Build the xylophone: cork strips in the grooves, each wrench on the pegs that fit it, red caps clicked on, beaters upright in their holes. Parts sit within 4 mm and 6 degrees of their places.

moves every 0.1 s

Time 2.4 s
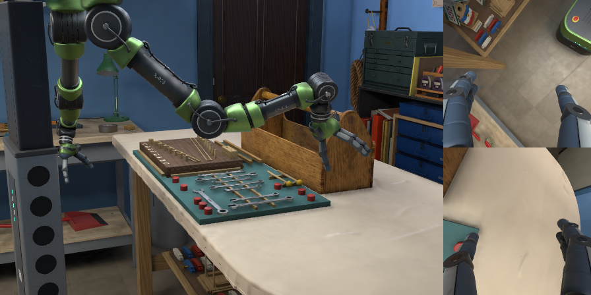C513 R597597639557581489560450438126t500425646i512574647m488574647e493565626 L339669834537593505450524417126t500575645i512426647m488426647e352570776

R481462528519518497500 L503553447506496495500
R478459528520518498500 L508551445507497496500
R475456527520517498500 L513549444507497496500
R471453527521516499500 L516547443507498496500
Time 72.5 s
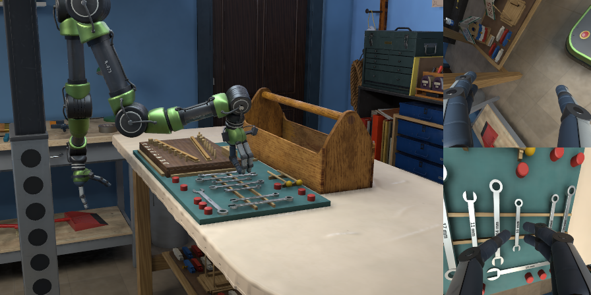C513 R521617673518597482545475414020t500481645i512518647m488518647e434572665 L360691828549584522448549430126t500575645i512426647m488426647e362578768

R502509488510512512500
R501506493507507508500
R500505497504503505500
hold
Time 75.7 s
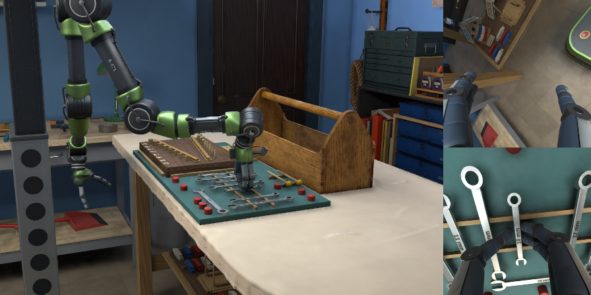C513 R521630669502600495536495407013t500484645i512513647m488514647e440570661 L360691828549584522448549430126t500575645i512426647m488426647e362578768

Rt500504501i500494500m500495500
Rt500505500i500494500m500494500
Rt500502499i500498499m500499499
Rt500507496i500495497m500495497
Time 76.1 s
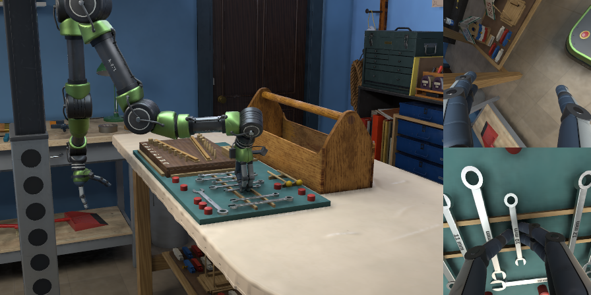C513 R521630669502600495536495407007t500486646i512510648m488511647e440570661 L360691828549584522448549430126t500575645i512426647m488426647e362578768

Rt500513494i500490495m500491496
Rt500517492i500487494m500487495
R499498500
R497491504t500515493i500487494
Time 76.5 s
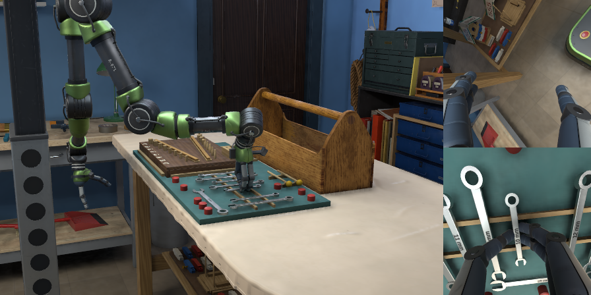C513 R521630669502600495536495407005t500488645i512510647m488510647e440570661 L360691828549584522448549430126t500575645i512426647m488426647e362578768

R493484510
R486478524
R478476537
R472476549
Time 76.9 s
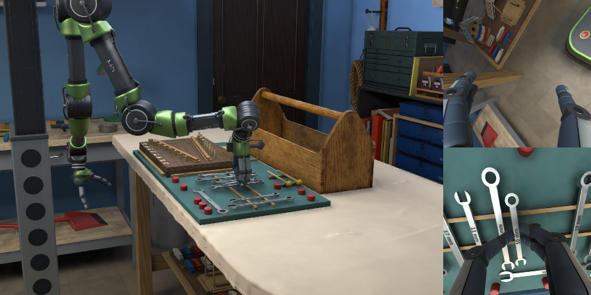C513 R519626673502600495536495407005t500488645i512509647m488510647e437571663 L360691828549584522448549430126t500575645i512426647m488426647e362578768

R467478556
R465480560
R465482562
R465484562
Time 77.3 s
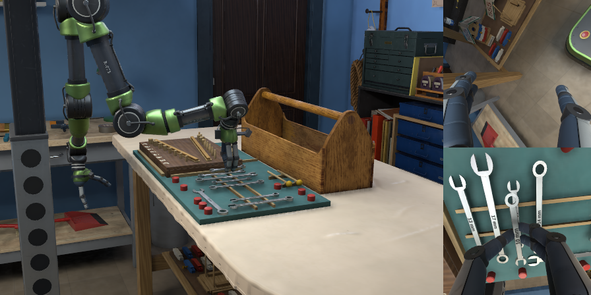C513 R508619693503600495536494407005t500488645i512509647m488510647e429574668 L360691828549584522448549430126t500575645i512426647m488426647e362578768

R464486562
R465487562
R464488562
R465489561
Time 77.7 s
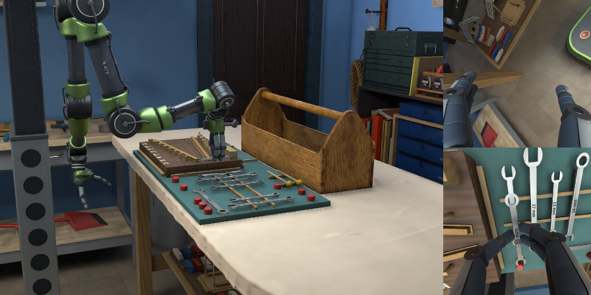C513 R498614713503600495536494407005t500488645i512509647m488510647e423575671 L360691828549584522448549430126t500575645i512426647m488426647e362578768

R466491558
R470494551
R475496541
R482498530
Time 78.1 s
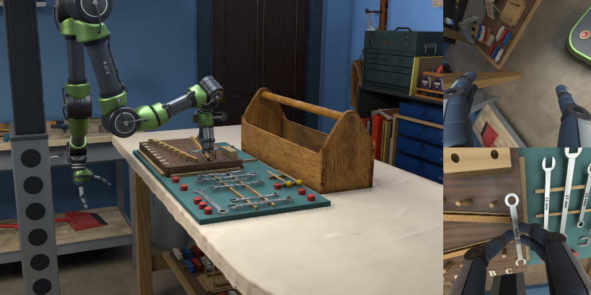C513 R488612731502600495536494407005t500488645i512509647m488510647e420575674 L360691828549584522448549430126t500575645i512426647m488426647e362578768

R487500520
R492501512
R495502507
hold
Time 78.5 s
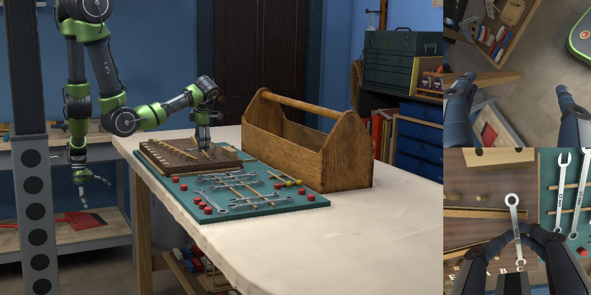C513 R485613736502600495536494407005t500488645i512509647m488510647e420575676 L360691828549584522448549430126t500575645i512426647m488426647e362578768

hold
Rt500514494m500487494
hold
hold
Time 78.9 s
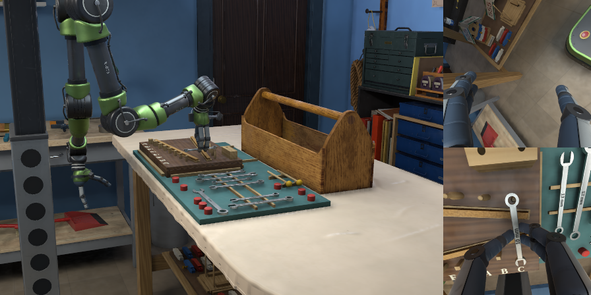C513 R484613737502600495536495407005t500488645i512509647m488510646e420575676 L360691828549584522448549430126t500575645i512426647m488426647e362578768

hold
hold
hold
hold
R499499498
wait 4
R499502499
R499504498500501500500
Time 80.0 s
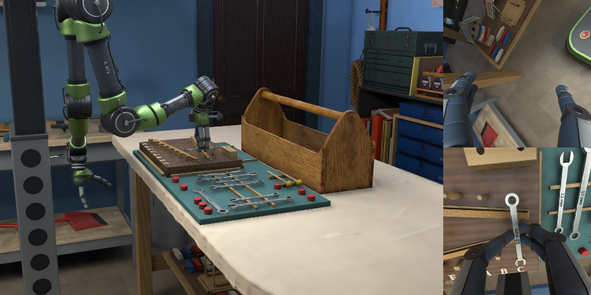C513 R484613736502600495536495407005t500488645i512509647m488510646e420575676 L360691828549584522448549430126t500575645i512426647m488426647e362578768

R499506498
R500507498501502499500
R500507499
R499508499
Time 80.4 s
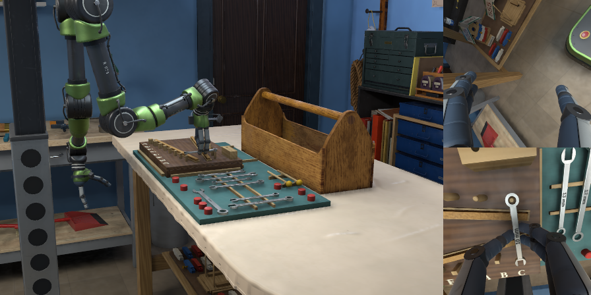C513 R484616736503600496534495406005t500488645i512509647m488510646e419576675 L360691828549584522448549430126t500575645i512426647m488426647e362578768

R499507499500500500500
R499507499
R499506499499500501500
R500505499t500510496i500490496m500490496
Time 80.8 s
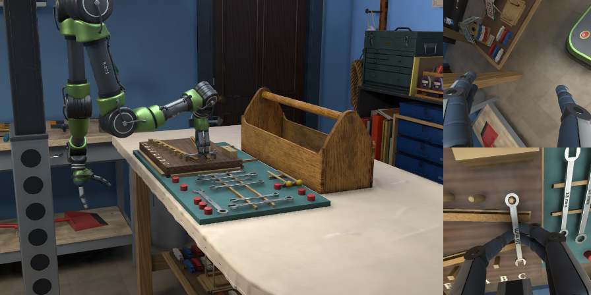C513 R484618736502600495534495406005t500488645i512509647m488510646e418576675 L360691828549584522448549430126t500575645i512426647m488426647e362578768

R500503499500500501500t500504499i500496499m500497499
R500501499500500501500t500499500i500501500m500501500
R499500499t500498500i500502500m500502500
Rt500497500i500503500m500503500
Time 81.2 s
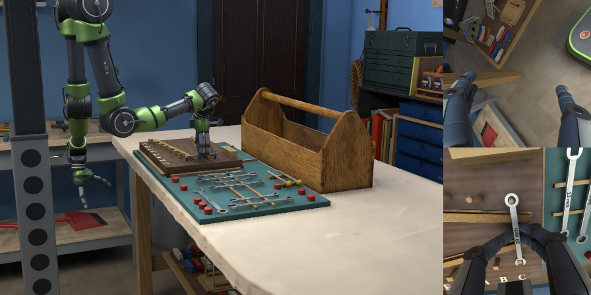C513 R485619736501600495534495406008t500486645i512511647m488512647e419575675 L360691828549584522448549430126t500575645i512426647m488426647e362578768

Ri500503500m500503500
hold
Ri500503500m500502500
hold
hold
Rm500501500
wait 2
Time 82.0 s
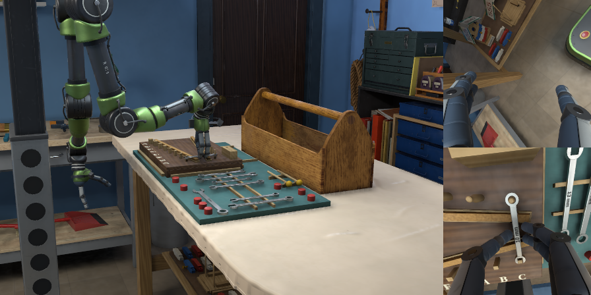C513 R484619736501600495534495406015t500484645i512515647m488516647e419575675 L360691828549584522448549430126t500575645i512426647m488426647e362578768

R500492498t500499500
R502485495
R507482485
R513484472500500499500t500497500i500503500m500503500
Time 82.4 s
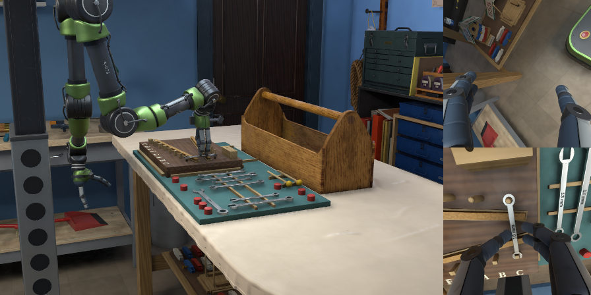C513 R485616735501600495535495406015t500483646i512515647m488516647e419575675 L360691828549584522448549430126t500575645i512426647m488426647e362578768

R521489456499500499500
R527494444499499499500
R532497436498499498500
R534499433498499498500
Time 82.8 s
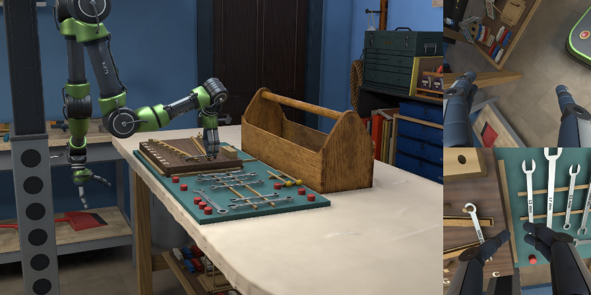C513 R494613717503600494535494407021t500480646i512518647m488518647e421575672 L360691828549584522448549430126t500575645i512426647m488426647e362578768

R534501433497499497500
R534502433497500497500
R534503434496500496500
R535504434496499495500
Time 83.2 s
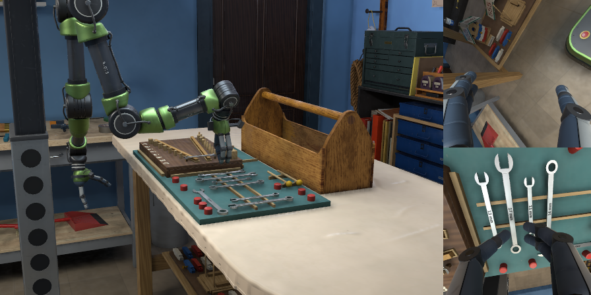C513 R504614699505600492535491407021t500480646i512518647m488519647e425575669 L360691828549584522448549430126t500575645i512426647m488426647e362578768

R536504434495499494500
R535505435494499493500
R535506435493499493500
R533506435492499493500
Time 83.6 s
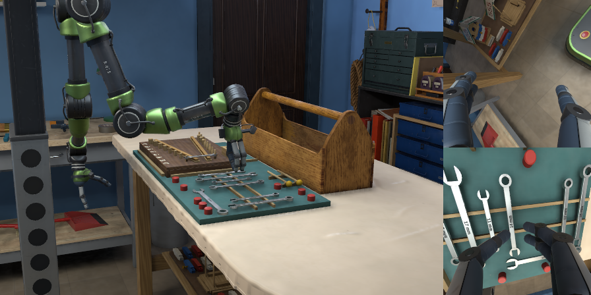C513 R517616676513598486535482408021t500480646i512518647m488519647e430573665 L360691828549584522448549430126t500575645i512426647m488426647e362578768

R531507434
R528507435
R523507442501500501500
R518506452504500504500
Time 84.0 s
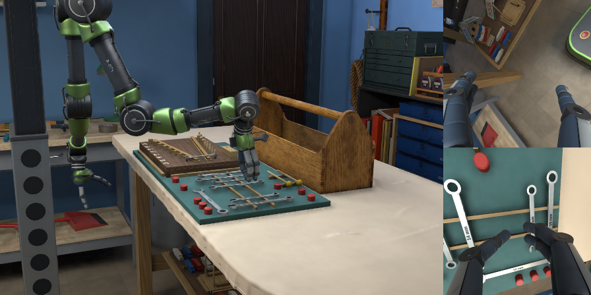C513 R526618656515597483535479409021t500480646i512518647m488519647e438571660 L360691828549584522448549430126t500575645i512426647m488426647e362578768

R513505465505500505500
R510504476504500504500
R506503486503500503500
R503502492
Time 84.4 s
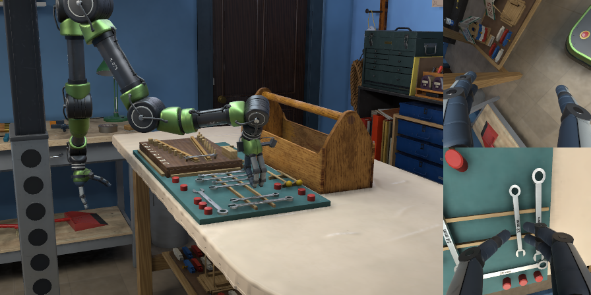C513 R530620648510599488536485408021t500480646i512518647m488519647e445567656 L360691828549584522448549430126t500575645i512426647m488426647e362578768

hold
hold
hold
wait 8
R499507499501500503500
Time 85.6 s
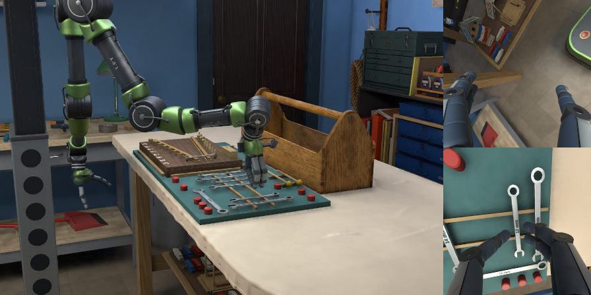C513 R530620648510599488536485408021t500480646i512518647m488519647e446566655 L360691828549584522448549430126t500575645i512426647m488426647e362578768

R500515497502501505500
R501521496502501506500
R501522497
R500519498
